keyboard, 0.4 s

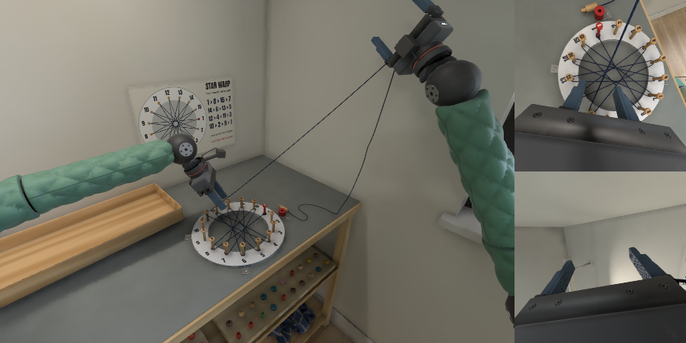R 311 -42 663, -35 -57 74, -24 82 52, 100. L -112 453 653, 50 87 4, 7 0 -100, 50. Base. Head -6 28. Camera 549, 0 47 88, 100 0 0

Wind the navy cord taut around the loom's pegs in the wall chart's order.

R> d9 r9 s1 L> d37 r74 e1
